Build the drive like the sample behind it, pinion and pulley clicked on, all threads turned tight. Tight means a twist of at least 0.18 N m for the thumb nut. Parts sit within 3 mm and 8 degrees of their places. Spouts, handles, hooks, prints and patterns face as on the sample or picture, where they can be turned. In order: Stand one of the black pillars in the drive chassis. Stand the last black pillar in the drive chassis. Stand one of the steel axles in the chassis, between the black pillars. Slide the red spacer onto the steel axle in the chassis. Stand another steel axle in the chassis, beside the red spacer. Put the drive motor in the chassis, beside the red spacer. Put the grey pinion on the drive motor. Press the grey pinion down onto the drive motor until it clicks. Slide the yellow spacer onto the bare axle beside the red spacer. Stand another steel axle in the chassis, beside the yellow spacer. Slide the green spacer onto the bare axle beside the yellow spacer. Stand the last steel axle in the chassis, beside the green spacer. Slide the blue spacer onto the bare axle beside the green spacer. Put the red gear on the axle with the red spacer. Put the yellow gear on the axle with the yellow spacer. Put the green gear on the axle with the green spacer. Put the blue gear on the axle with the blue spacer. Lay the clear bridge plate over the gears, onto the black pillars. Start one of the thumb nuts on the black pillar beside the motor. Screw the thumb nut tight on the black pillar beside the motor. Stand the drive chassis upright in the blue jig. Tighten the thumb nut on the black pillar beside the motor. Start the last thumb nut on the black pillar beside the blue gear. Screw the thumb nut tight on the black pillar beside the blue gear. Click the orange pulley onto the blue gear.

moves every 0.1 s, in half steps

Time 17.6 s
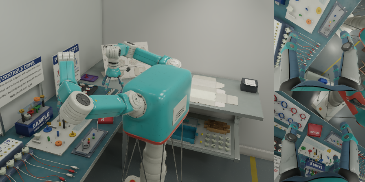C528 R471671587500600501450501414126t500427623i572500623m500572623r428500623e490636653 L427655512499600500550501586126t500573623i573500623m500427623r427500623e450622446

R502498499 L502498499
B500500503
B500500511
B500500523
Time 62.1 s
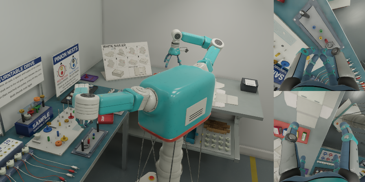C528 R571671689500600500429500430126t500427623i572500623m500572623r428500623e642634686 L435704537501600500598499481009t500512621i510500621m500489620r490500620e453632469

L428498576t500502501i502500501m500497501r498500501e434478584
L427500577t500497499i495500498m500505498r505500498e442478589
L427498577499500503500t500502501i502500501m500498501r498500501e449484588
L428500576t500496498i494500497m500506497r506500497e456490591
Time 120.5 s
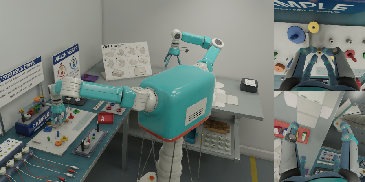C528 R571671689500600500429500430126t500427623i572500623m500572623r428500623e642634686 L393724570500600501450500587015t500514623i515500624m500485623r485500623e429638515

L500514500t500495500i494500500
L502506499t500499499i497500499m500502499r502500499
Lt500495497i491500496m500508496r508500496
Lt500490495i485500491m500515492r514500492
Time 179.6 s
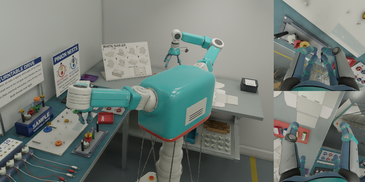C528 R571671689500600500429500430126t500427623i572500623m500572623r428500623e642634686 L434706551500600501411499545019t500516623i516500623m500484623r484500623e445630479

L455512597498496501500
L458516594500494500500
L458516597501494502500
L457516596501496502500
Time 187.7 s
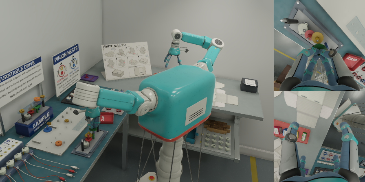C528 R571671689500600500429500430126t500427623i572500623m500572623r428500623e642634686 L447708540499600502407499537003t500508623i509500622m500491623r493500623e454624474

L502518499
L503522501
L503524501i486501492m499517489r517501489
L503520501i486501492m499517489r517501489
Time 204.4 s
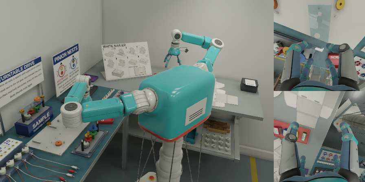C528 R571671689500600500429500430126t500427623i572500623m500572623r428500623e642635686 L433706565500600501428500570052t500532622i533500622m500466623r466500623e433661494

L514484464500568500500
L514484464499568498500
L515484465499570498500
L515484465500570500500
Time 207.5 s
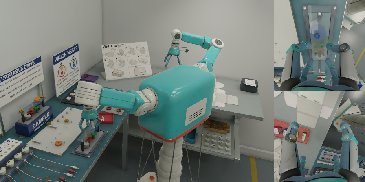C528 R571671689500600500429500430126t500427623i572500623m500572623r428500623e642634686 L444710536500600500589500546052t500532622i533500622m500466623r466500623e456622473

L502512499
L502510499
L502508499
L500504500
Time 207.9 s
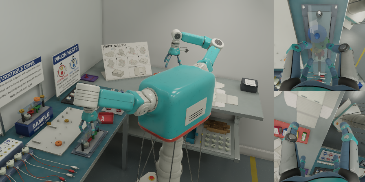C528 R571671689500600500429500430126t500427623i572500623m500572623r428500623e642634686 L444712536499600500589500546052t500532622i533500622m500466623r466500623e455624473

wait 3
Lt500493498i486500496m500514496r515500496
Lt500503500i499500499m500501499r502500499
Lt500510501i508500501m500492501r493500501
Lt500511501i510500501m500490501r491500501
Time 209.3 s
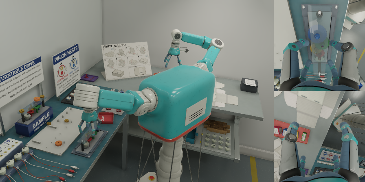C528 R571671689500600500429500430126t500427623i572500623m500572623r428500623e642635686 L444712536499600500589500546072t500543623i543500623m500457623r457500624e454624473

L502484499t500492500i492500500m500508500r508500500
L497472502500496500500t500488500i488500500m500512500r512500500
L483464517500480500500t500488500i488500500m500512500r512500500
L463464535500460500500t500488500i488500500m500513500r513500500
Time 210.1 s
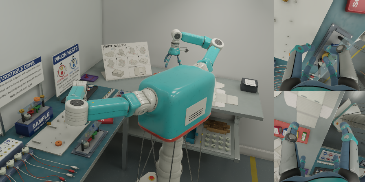C528 R571671689500600500429500430126t500427623i572500623m500572623r428500623e642634686 L430707550500600500552500585034t500524622i524500621m500477622r477500622e442647477

L449514552501438502500t500501502i501500502m500498502r498500502
L452516550501436502500t500499500i497500500m500503499r504500499
L452514550498436501500t500493498i489500497m500511496r512500496
L450514551498438501500t500501501i502500501m500497501r497500501
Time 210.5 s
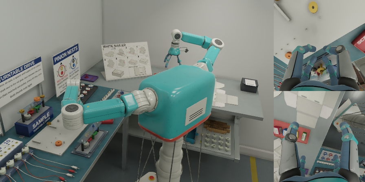C528 R571671689500600500429500430126t500427623i572500623m500572623r428500623e642634686 L419711561501600500508500600024t500520621i518500621m500483620r484500620e435660489

L449514552501438502500
L448514551501438502500r491500503
L446516552501440502500
L447516554501442502500
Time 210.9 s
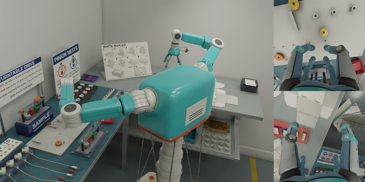C528 R571671689500600500429500430126t500427623i572500623m500572623r428500623e642634686 L408715573501600500464500593036t500525623i524500623m500476623r476500623e431668502

L454518549501450502500
L463518538499462503500
L477518523498476501500
L490514510500486500500
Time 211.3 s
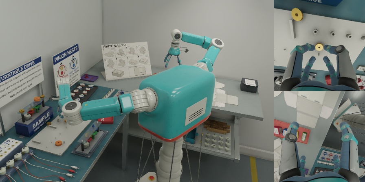C528 R571671689500600500429500430126t500427623i572500623m500572623r428500623e642634686 L401719580501600500441501581036t500525623i525500623m500475623r475500623e429671513

L497508502
hold
L502498499501500502500
L502498499
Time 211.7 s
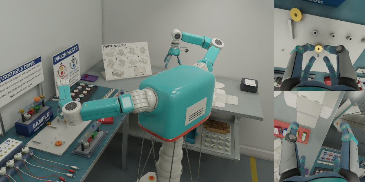C528 R571671689500600500429500430126t500427623i572500623m500572623r428500623e642634686 L401720580500600500440500580036t500525623i525500623m500475623r475500623e430672514

hold
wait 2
L501504497
L499514496
L499522496
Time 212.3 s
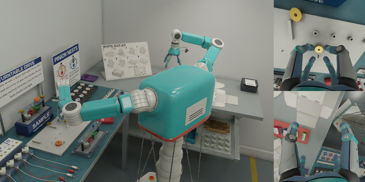C528 R571671689500600500429500430126t500427623i572500623m500572623r428500623e642634686 L400722580500600501440500580036t500525623i525500623m500475623r475500623e430673513

L499526498t500495500i496500500m500504500r504500500
L499522498t500494500i490500500m500510500r510500500
L502514499i490500500r508500500
L502506499t500494500i495500500m500505500
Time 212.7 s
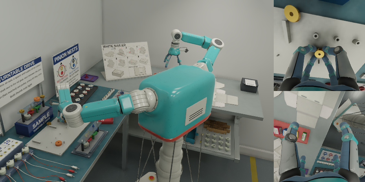C528 R571671689500600500429500430126t500427623i572500623m500572623r428500623e642634686 L400727580500600500440500580025t500520623i518500623m500482623r481500624e430675513

Lt500498499r502500499
Lt500493497i490500495m500509495r511500495
Lt500487493i481500489m500519489r520500489
Lt500484491i476500485m500524485r525500485
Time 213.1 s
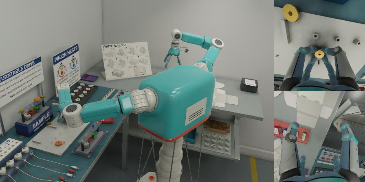C528 R571671689500600500429500430126t500427623i572500623m500572623r428500623e642634686 L400727580500600501440500580020t500517623i517500622m500484622r483500623e430675513

Lt500484491m500523487r524500486
L500494500i477500487
L500484500
L504472495500494500500m500522487
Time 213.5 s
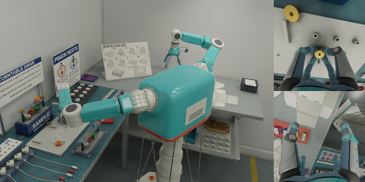C528 R571671689500600500429500430126t500427623i572500623m500572623r428500623e642634686 L400726580500600500440500580020t500517622i516500622m500484622r483500623e430675513

L515458475500476500500
L529452454500458500500
L538460435500444500500
L542468427500438500500
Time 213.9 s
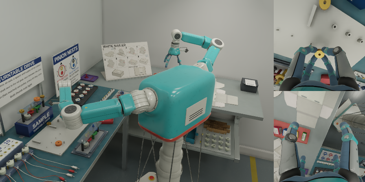C528 R571671689500600500429500430126t500427623i572500623m500572623r428500623e642634686 L406717569500600501417500556020t500517622i516500622m500484622r483500623e431670503

L541474428500436500500
L540476431500436500500
L539478434502434499500
L538478435499434498500
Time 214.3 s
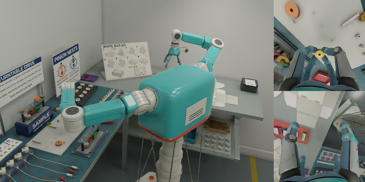C528 R571671689500600500429500430126t500427623i572500623m500572623r428500623e642634686 L414713555500600501401500511020t500517622i516500622m500484622r483500623e436662487

L536478436499436498500
L536478436500436500500
L537478433500434500500
L537478433500434500500
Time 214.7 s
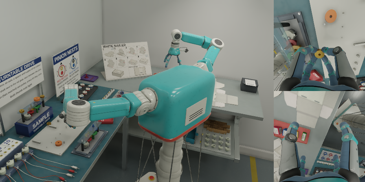C528 R571671689500600500429500430126t500427623i572500623m500572623r428500623e642634686 L422709541500600500407500464020t500517622i516500622m500484622r483500623e445645474

L537478433500436500500e570338493
L538476432500436500500e580338513
L539472430500436500500
L538474428500440500500
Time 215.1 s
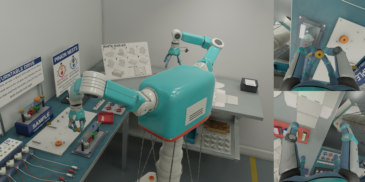C528 R571671689500600500429500430126t500427623i572500623m500572623r428500623e642634686 L431705526500600500433500426020t500517622i516500622m500484622r483500623e461613475

L535480435500450500500
L529486446500462500500e558460499
L519494465500474500500e535486491
L511500480500486500500e515500490
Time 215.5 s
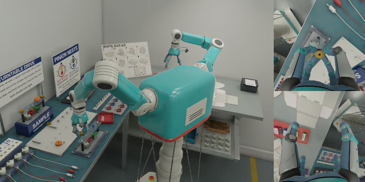C528 R571671689500600500429500430126t500427623i572500623m500572623r428500623e642635686 L436703517500600500454500411020t500517622i516500622m500484622r483500623e473603476

L505502489e503502493
hold
L502498499500500500500
hold
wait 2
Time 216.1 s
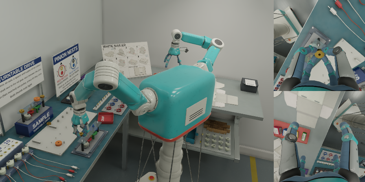C528 R571671689500600500429500430126t500427623i572500623m500572623r428500623e642634686 L436703516500600500455500411020t500517622i516500622m500484622r483500623e474603475

hold
L502506499
L505514497
L507518495i478499487r523499486
L507518495498500501500
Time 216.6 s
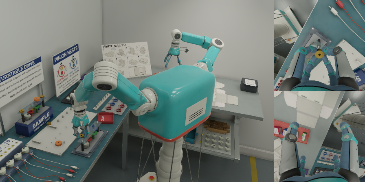C528 R571671689500600500429500430126t500427623i572500623m500572623r428500623e642634686 L437706515500600500455500411020t500517622i516500622m500484622r483500623e473603475

L505516497
L502514499i478499487r523499486
L501510497i478499487r523499486
L502508499i478499487r523499486
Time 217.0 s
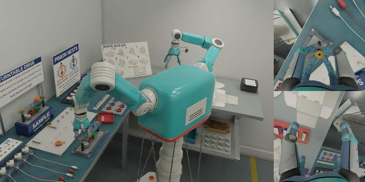C528 R571671689500600500429500430126t500427623i572500623m500572623r428500623e642634686 L437710515499600499455499411020t500517622i516500622m500484622r483500622e470604476

Li478499487r523499486
L500500500i478499487r523499486
Li478499487m500521488r523499487
Li478499487r523499487
L500500500499504498500i478499487r523499487
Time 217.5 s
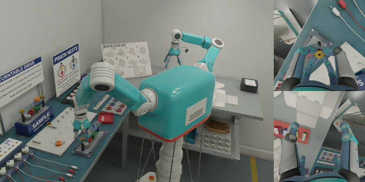C528 R571671689500600500429500430126t500427623i572500623m500572623r428500623e642634686 L437710515499600499455499411020t500517622i516500622m500484622r484500622e470605476

L500500500499524498500i478498487r523499487
L500500500502552499500i478498487r523498487
L500500500502580499500i478498487r523498487
L500500500500602500500i478498487r523498487
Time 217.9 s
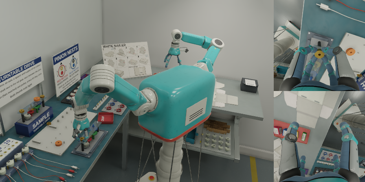C528 R572671689500600500429500430126t500427623i572500623m500572623r428500623e642634686 L437710515500600499422500438020t500517622i516500622m500484622r484500622e470606474

L500500500499612498500i478498487r523498487
L500500500499614498500i478498487r523498487
L500500500501614497500i478498487r523498487
L500500500502614499500i478498487r523498487
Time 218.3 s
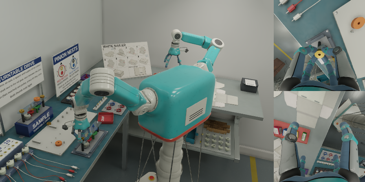C528 R571671689500600500429500430126t500427623i572500623m500572623r428500623e642634686 L437710515500600499401500516020t500517622i516500622m500484622r484500622e470608472

L500500500502614499500i478498487r523498487
L502500499500614500500i478498487r523498487
L502500499500614500500i478498487r523498487e499516488
L500500500499614498500i478498487r523498487
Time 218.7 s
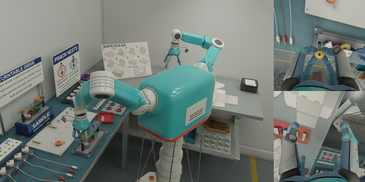C528 R571671689500600500429500430126t500427623i572500623m500572623r428500623e642634686 L437710515500600500445500583020t500517622i516500622m500484622r484500622e471610469

L502500499499614498500i478498487r523498487
L502500499500614500500i478498487r523498487
L502500499502614499500i478498487r523498487
L502500499501614497500i478498487r523498487
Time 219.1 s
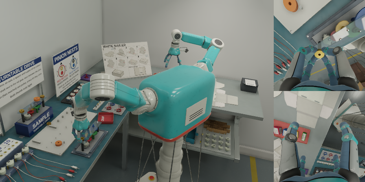C528 R571671689500600500429500430126t500427623i572500623m500572623r428500623e642634686 L437710515500600500524500597020t500517622i516500622m500484622r484500622e471612468

L502500499499614498500i478498487m501522488r523498487
L503500501500614500500i478498487m501522488r523498487
L502500499500614500500i478498487m501522488r523498487
L502500499500614500500i478498487m501522487r523498486
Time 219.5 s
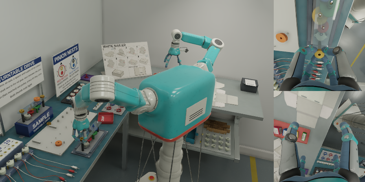C528 R571671689500600500429500430126t500427623i572500623m500572623r428500623e642634686 L437710515499600500588500548020t500517622i516500622m500484622r484500622e471613467

L502500499499614498500i478498487m501522487r523498486e499514491
L502500499499614498500i478498487m501522487r523498486
L502500499500612500500i478498487m501522487r523498486
L502500499500610500500t500488494i483498491m501517491r518498491
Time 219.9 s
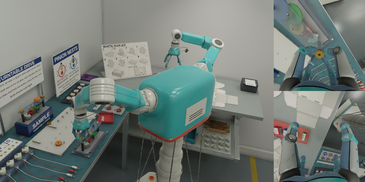C528 R571671689500600500429500430126t500427623i572500623m500572623r428500623e642635686 L437710515499600500595501469020t500517622i516500622m500484622r484500622e471615465

L502500499499592498500t500496498i494499497m500506497r506499497
L502500499499570498500t500501500i501500500m500499500r499500500
L502500499500540500500t500502500i502500500m500498500r498500500
Lt500503500i503500500m500497500r497500500
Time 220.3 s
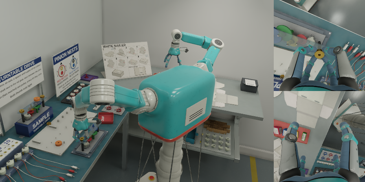C528 R571671689500600500429500430126t500427623i572500623m500572623r428500623e642635686 L437710515500600500573500432024t500519623i519500623m500481623r481500623e471615465

Lt500503500i503500500
Lm500498500r498500500
L502498499500496500500t500501500
L502496499500474500500t500501500i502500500m500498500r498500500
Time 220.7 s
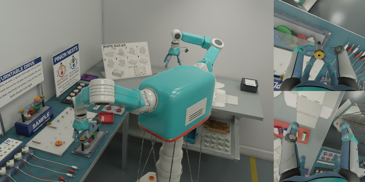C528 R571671689500600500429500430126t500427623i572500623m500572623r428500623e642635686 L437711515500600500575500434029t500521623i521500623m500479623r479500623e471615465

L500494500500444500500m500498500r498500500
L500494500500414500500t500501500
L499496498500392500500e500498500
L499496498500382500500t500501500
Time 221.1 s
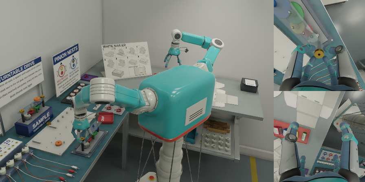C528 R571671689500600500429500430126t500427623i572500623m500572623r428500623e642634686 L437710515500600500600500495031t500522623i522500623m500478623r478500623e471615466

L500498500501380502500m500499500
L502498499501378502500
L502498499500378500500
L500498500500380500500
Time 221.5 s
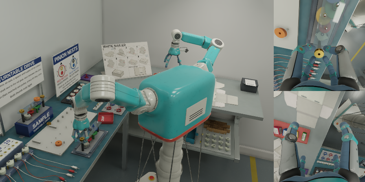C528 R571671689500600500429500430126t500427623i572500623m500572623r428500623e642634686 L437710515500600500567500575033t500523623i522500623m500477623r477500623e471613467

L500498500500380500500
L500498500500380500500i501500500e499496503
L502498499500380500500
L502498499501380502500
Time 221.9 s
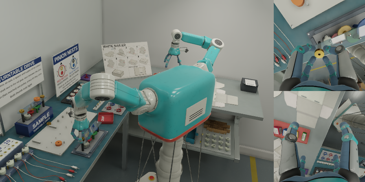C528 R571671689500600500429500430126t500427623i572500623m500572623r428500623e642635686 L437710515500600500485500599033t500523623i523500623m500477623r477500623e471612468

L500496500500380500500
L500496500500378500500
L499498498500378500500e497492507
L501498497500380500500
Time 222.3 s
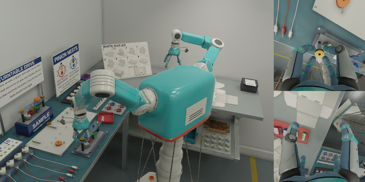C528 R571671689500600500429500430126t500427623i572500623m500572623r428500623e642634686 L437710515500600500414500551033t500523623i523500623m500477623r477500623e471609470

L502498499500380500500
L502498499498380501500
L500498500498380501500
L500498500500378500500
